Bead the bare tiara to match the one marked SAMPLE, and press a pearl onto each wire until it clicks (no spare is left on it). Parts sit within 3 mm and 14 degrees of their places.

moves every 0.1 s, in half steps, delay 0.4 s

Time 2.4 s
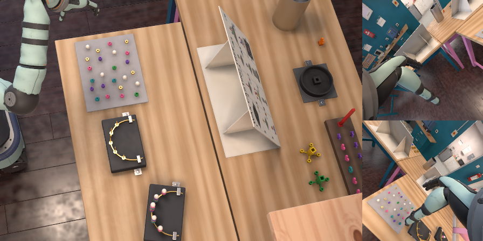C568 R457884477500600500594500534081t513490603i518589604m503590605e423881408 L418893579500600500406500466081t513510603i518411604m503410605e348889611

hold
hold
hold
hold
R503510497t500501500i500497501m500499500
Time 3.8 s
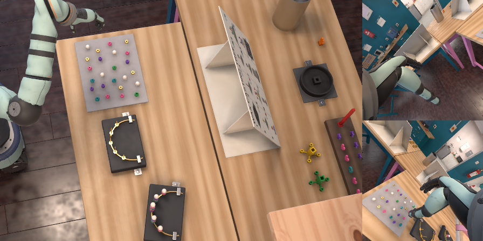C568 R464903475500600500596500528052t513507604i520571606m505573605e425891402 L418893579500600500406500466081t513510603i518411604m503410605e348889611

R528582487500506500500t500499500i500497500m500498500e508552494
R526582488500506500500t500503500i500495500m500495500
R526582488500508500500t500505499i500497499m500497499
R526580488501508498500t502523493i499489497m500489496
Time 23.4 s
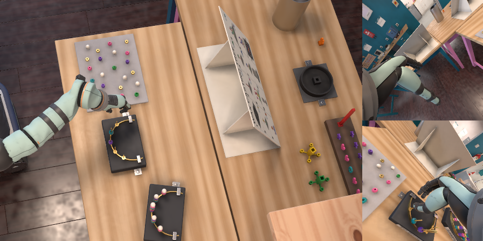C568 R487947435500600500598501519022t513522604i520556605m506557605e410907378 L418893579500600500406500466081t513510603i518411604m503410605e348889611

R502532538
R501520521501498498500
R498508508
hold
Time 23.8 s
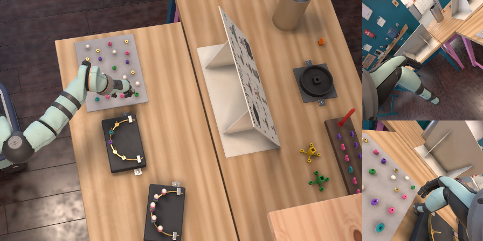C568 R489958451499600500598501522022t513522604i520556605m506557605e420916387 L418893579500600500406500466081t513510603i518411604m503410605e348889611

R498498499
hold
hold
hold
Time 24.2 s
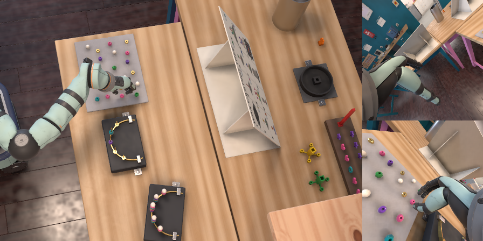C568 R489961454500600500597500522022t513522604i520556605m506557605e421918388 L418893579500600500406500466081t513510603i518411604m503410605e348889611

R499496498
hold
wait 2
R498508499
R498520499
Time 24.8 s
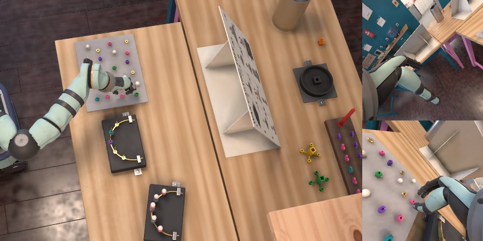C568 R490961453500600500597500522022t513522604i520556605m506557605e421918388 L418893579500600500406500466081t513510603i518411604m503410605e348889611

R498524499
R498524499
R496518499
R496510501
R498502501
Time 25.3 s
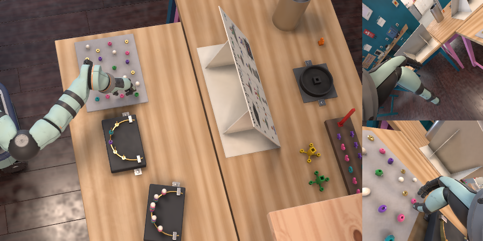C568 R490965453500600500597500522022t513522604i520556605m506557605e421920388 L418893579500600500406500466081t513510603i518411604m503410605e348889611

hold
hold
Rt500504500i500496500m500496500
hold
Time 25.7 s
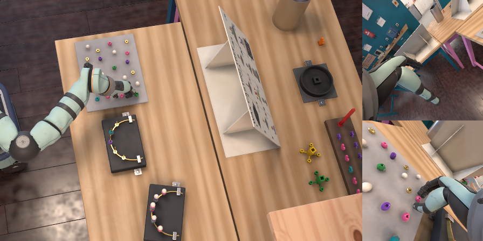C568 R489969453500600500597500522022t513522604i520556605m506557605e421922388 L418893579500600500406500466081t513510603i518411604m503410605e348889611

Rm500496500
Rt500503500i500496500m500495500
Rt500503500i500496500m500495500
Rt500503500i500496500m500495500
Rt500499500i500495500m500495500
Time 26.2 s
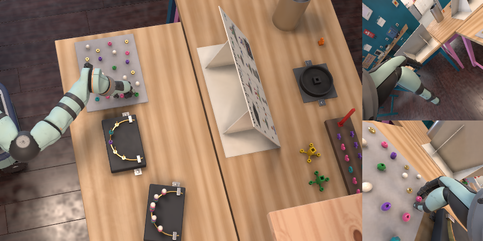C568 R490969453500600500597500522015t513526604i520553605m506553605e421922388 L418893579500600500406500466081t513510603i518411604m503410605e348889611

Rt500502499i500499499m499499499
Rt500507498i499498499m499498499
R498498499t501511497m499498498
Ri499498499
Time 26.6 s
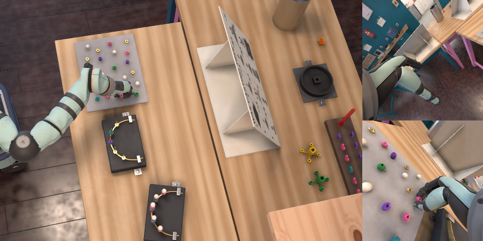C568 R490969454500600500597500522010t513526605i520549605m506549606e421922388 L418893579500600500406500466081t513510603i518411604m503410605e348889611

Ri500496499m500497499
hold
Rt500507498i499495498
Ri499495498m500496498
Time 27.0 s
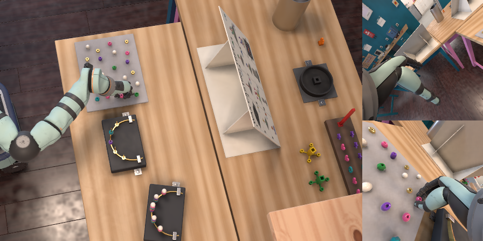C568 R490969453500600500597500522008t513529604i520550605m505549605e421922388 L418893579500600500406500466081t513510603i518411604m503410605e348889611

R498488499
R496472499
R496454484
R492438461
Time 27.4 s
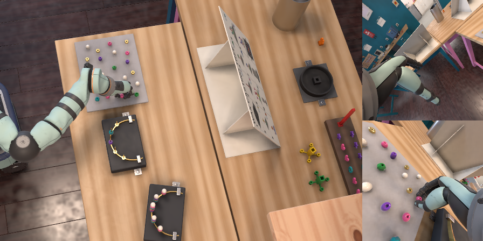C568 R490969453500600500597500522008t513529604i520549605m505549605e421922388 L418893579500600500406500466081t513510603i518411604m503410605e348889611

R487430441
R485430426
R485432417
R484436413
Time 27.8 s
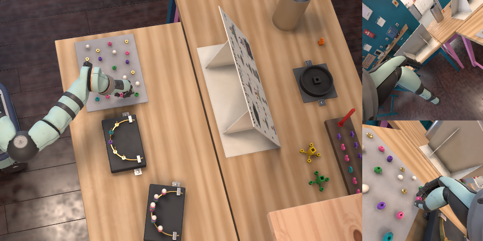C568 R489960449500600500597500522007t513529604i520549605m505548605e418917385 L418893579500600500406500466081t513510603i518411604m503410605e348889611

R483442409
R482450406
R484464413
R485482424
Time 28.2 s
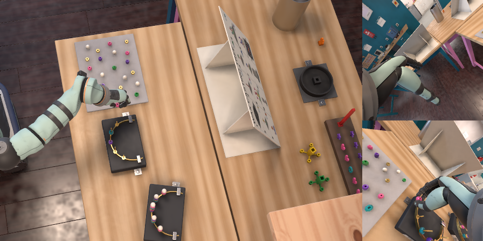C568 R486945431500600500597499523007t513529604i520549605m505548605e407905376 L418893579500600500406500466081t513510603i518411604m503410605e348889611

R488500443
R493512471
R496514491
hold
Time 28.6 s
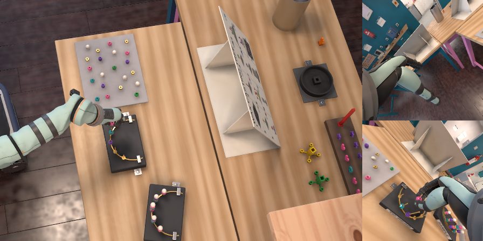C568 R483938412500600501597500523007t513529604i520549605m505548605e395895371 L418893579500600500406500466081t513510603i518411604m503410605e348889611

hold
hold
hold
hold
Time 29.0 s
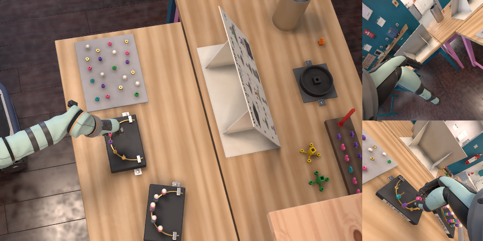C568 R482941408500600500597500522007t513529604i520549605m505548605e392893370 L419893579500600500406500466081t513510603i518411604m503410605e348889611

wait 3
R496500501
R496502501
R498504501
R498506501t499507498
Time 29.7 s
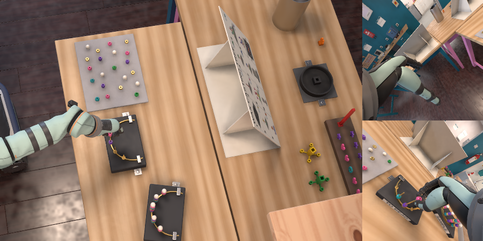C568 R482941408500600500597500522007t513529604i520549605m505548605e393893370 L418893579500600500406500466081t513510603i518411604m503410605e348889611

R498510501
R498514499
R496522499
R496528501
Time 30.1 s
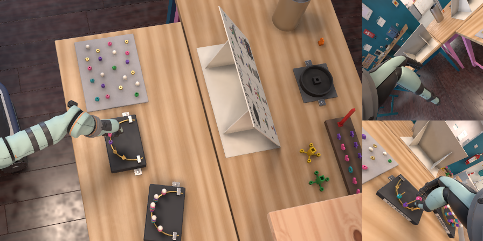C568 R482942408500600500597500522007t513529604i520549605m505548605e393893370 L418893579500600500406500466081t513510603i518411604m503410605e348889611

R498532501
R498534499
R496526499
R496516501t499506498i499497499m500497499
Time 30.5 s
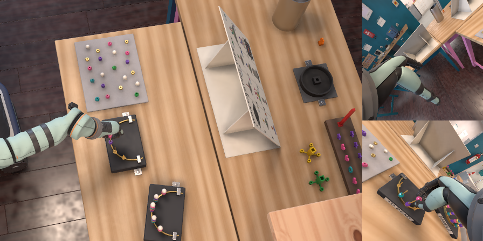C568 R482947408500600500597500522007t513529604i520549605m505549605e393894370 L418893579500600500406500466081t513510603i518411604m503410605e348889611

R498506501t500502500i500499500m500499500
R498500501t500499500i500501500m500501500
Rt500499500i500501500m500501500
Rt500498500i500502500m500502500
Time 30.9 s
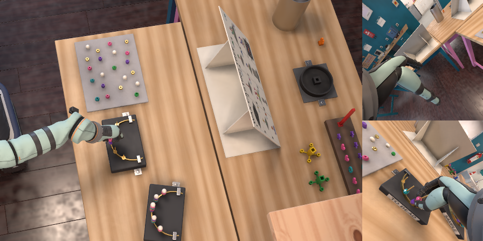C568 R482954408500600500597500522007t513529604i520549605m505549605e394896370 L418893579500600500406500466081t513510603i518411604m503410605e348889611

Rt500498500i500503500m500503500
Rt500495500i500505500m500506500
Ri500505500m500506500
hold
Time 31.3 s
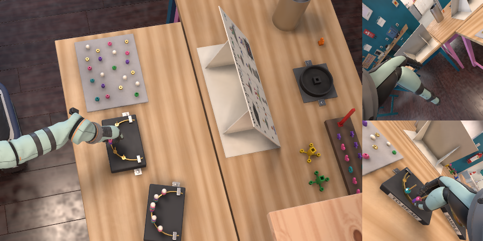C568 R482955408500600500597500522011t513527604i520551605m505550605e394896370 L418893579500600500406500466081t513510603i518411604m503410605e348889611

hold
R498486499
R496472499i500501500
R496452501
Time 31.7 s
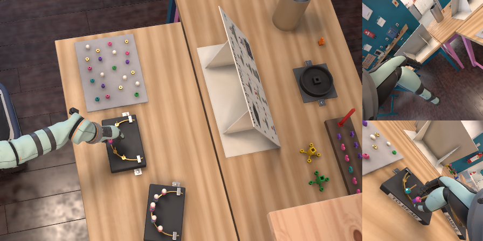C568 R482955408500600500597500522020t512523604i520555605m505556605e394896370 L418893579500600500406500466081t513510603i518411604m503410605e348889611

R498436501
R496436507
R491444518
R485466541500496500500
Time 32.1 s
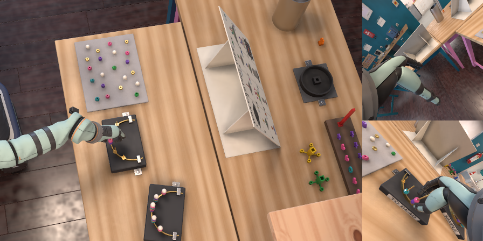C568 R482951408500600500597500522022t512522604i520557605m505557605e393894370 L418893579500600500406500466081t513510603i518411604m503410605e348889611

R478488569500494500500t500499500
R471504583500492500500
R469518591500490500500
R469526591500490500500
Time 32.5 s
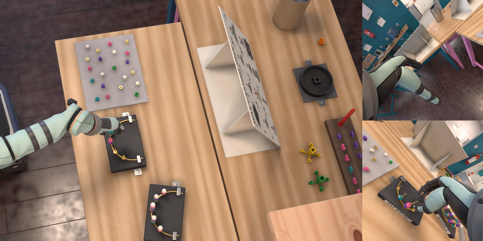C568 R481939411500600500597500523022t512522604i520557605m505557605e393893371 L418893579500600500406500466081t513510603i518411604m503410605e348889611

R469530591502490501500e545534518
R470532589502490501500
R470536589500490500500
R470540587500492500500
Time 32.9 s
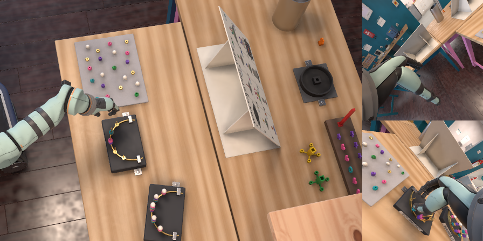C568 R475942430500600500596500529023t512521604i520557605m505557605e400899372 L418893579500600500406500465081t513510603i518411604m503410605e348889611

R472540582502492501500
R475536570502492501500
R481532557500494500500
R486526538501496498500
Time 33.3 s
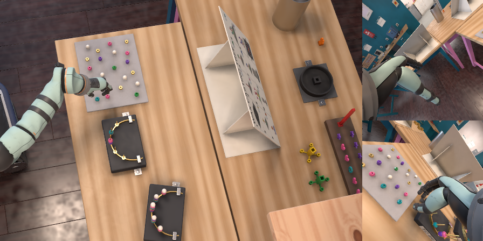C568 R469950450500600500593500536023t512521604i520557605m505557605e411908378 L418893579500600500406500466081t513510603i518411604m503410605e348889611

R490520520
R494510509
hold
hold
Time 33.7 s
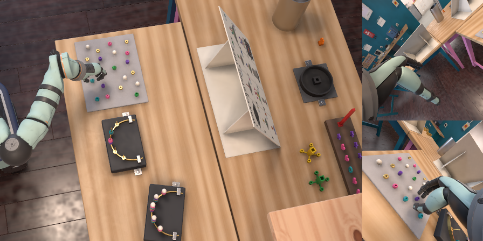C568 R465959465500600500591500540023t512521604i520557605m505557605e418916385 L418893579500600500406500466081t513510603i518411604m503410605e348889611

hold
R498496499
hold
R499496498
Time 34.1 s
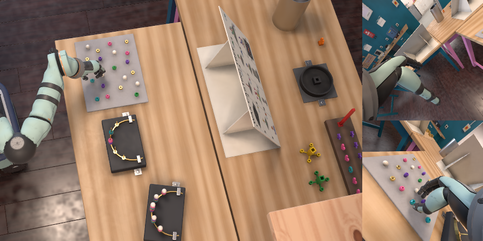C568 R464961467500600500591500541023t512521604i520557605m505557605e419917386 L418893579500600500406500466081t513510603i518411604m503410605e348889611

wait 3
R498508499
R498520499
R498526499
R498526499
R498518499
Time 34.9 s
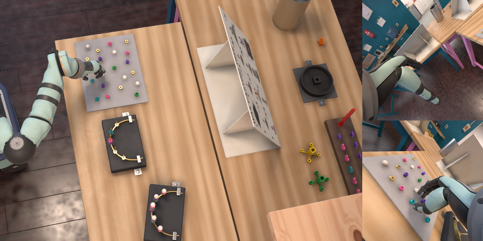C568 R464961466500600500591500541023t512521604i520557605m505557605e418918385 L418893579500600500406500466081t513510603i518411604m503410605e348889611

R498510499500500500500
hold
hold
Rt500502500i500498500m500497500
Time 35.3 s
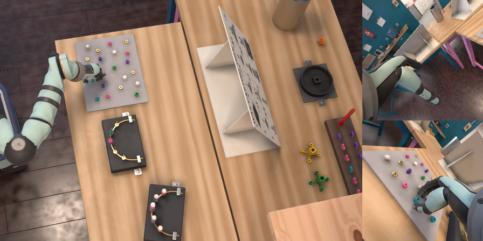C568 R464967466500600500591500541023t512521604i520557605m505557605e418921385 L418893579500600500406500466081t513510603i518411604m503410605e348889611

Rt500504500i500496500m500495500
hold
Rt500504500i500496500m500495500
Rt500503500i500496500m500495500
Rt500503500i500496500m500495500
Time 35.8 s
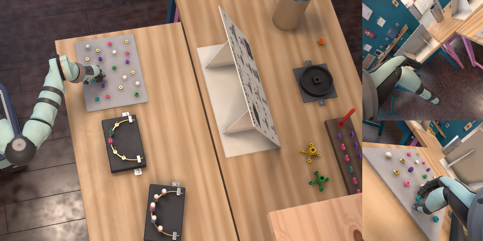C568 R464968466500600500591500541022t512522604i520556605m505556605e418921385 L418893579500600500406500466081t513510603i518411604m503410605e348889611

Rt500503500i500496500m500495500
Rt500499500i500495500m500495500
Rt500501500i499500500m500499499
Rt501506498i499499499m500498498
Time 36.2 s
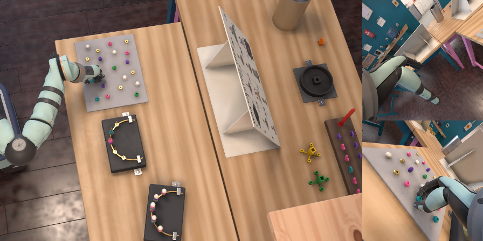C568 R464968466500600500591500541012t513526604i520552605m505550605e418921385 L418893579500600500406500466081t513510603i518411604m503410605e348889611

Rt501512497i499498499m500497498
Rt501512496i499496498m500496498
Rt501510497i499495498m500495498
Ri499494498
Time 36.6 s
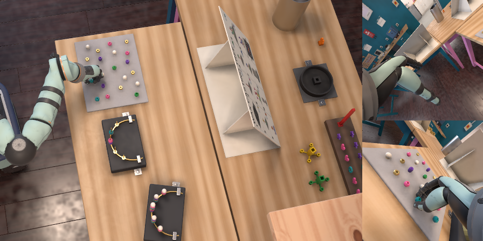C568 R464968466500600500591500541010t513525605i520549605m505547606e418921385 L418893579500600500406500466081t513510603i518411604m503410605e348889611

hold
Rt500509498
hold
R498494499t499506498i499496499m499496498
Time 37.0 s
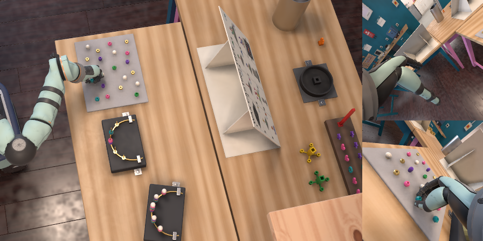C568 R464968466500600500591500541008t513529604i520550605m506547605e418921385 L418893579500600500406500466081t513510603i518411604m503410605e348889611

R499482498m499497499
R500468492
R507454473
R513444450
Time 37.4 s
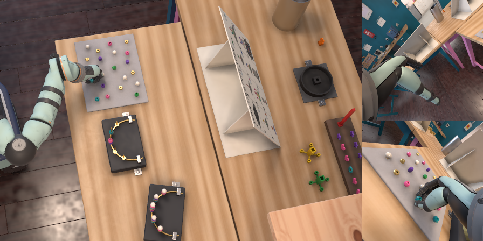C568 R464968466500600500591500541008t513528604i520549605m506547605e418921385 L418893579500600500406500466081t513510603i518411604m503410605e348889611

R520438433
R523436421
R526436418
R527438416t501508498m500496498
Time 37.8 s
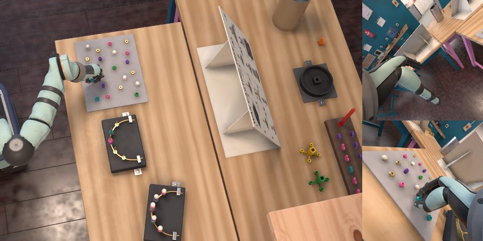C568 R466961462500600500591500541008t512528604i520549605m505547605e415914381 L418893579500600500406500466081t513510603i518411604m503410605e348889611

R527444414t501509498i499495499m500495498
R528448412t501510497i499495498
R528452410
R529458406t500509497
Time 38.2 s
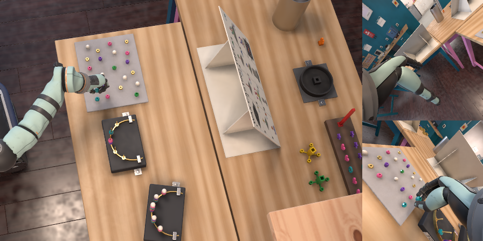C568 R471947445500600500591500541008t512528604i520549605m505547605e404902374 L418893579500600500406500466081t513510603i518411604m503410605e348889611

R530472404
R528488404
R525514416
R520540433
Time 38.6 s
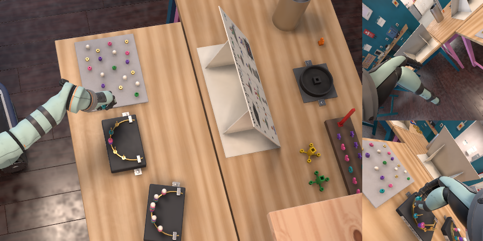C568 R478937425500600501591500541007t513528604i520549605m505547605e396895371 L418893579500600500406500466081t513510603i518411604m503410605e348889611

R511550459
R503546482
R499532496t499508498i499496499m500496498
R496516499t499506498i500497499m500497498
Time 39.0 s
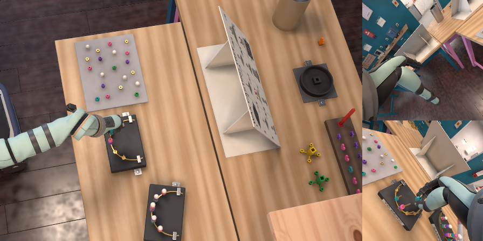C568 R485937405500600501591500541007t513528604i520549605m505547605e394895371 L418893579500600500406500466081t513510603i518411604m503410605e348889611

hold
hold
R498496501i499497499
hold
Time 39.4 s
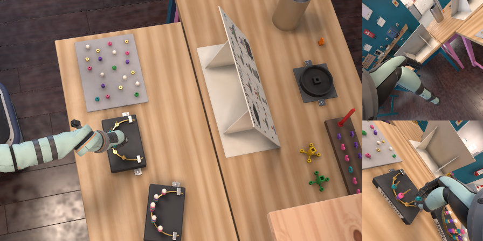C568 R486947401500600501591500541008t512528604i520550605m505547605e395896370 L418893579500600500406500466081t513510603i518411604m503410605e348889611

hold
hold
hold
R496496501
